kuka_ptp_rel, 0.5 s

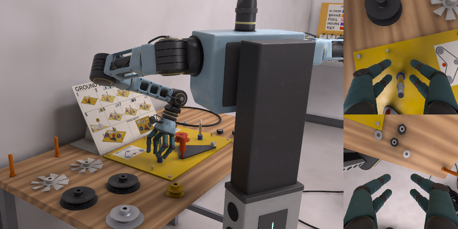R joints 92 92 -103 121 84 -80 70, 365 -391 165, 0 0 -100, 76 -65 0, 39, tips 19 -28 131, 19 28 131, -19 28 131, -19 -28 131. L joints 76 34 -114 116 -109 91 106, 302 179 52, -12 40 -91, 96 30 0, 38, tips 19 27 131, 19 -27 131, -19 -27 131, -19 27 131. Torso joints 781. Base. Camera -880 662 608, 87 -40 -30, -41 -91 2

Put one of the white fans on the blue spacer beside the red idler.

R: PTP_REL {A1 0.03, A2 -0.04, A3 0.04, A4 0.10, A5 -0.02, A6 -0.09, A7 0.15}
L: PTP_REL {A1 9.60, A2 13.60, A3 2.32, A4 11.21, A5 3.45, A6 4.26, A7 -9.63}
L: GRIP(38.4)
